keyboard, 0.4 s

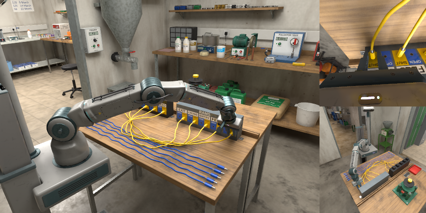R 353 610 995, 30 87 39, -79 -1 62, 22. Base. Camera 664, -1 41 91, 100 4 0

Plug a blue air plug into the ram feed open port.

> a5 r11 s6
